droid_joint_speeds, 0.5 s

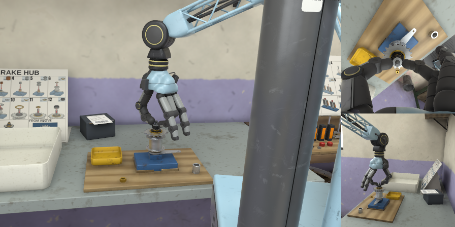R joints 8 53 66 100 -54 65 -161, 612 384 151, 0 0 -100, -56 -83 0, 19, tips 0 -23 158, 30 94 177, 0 19 160, -30 97 176. Torso joints 519. Camera -309 280 453, 96 6 -27, 8 -100 4

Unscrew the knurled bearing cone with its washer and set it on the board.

[-0.01, 0.00, -0.01, -0.01, 0.00, 0.00, -0.01, 0.97, 0.000, -0.014, 0.007, 0.000, 0.000, 0.000, 0.000, 0.020, 0.011, 0.000, 0.000, 0.000, 0.000]
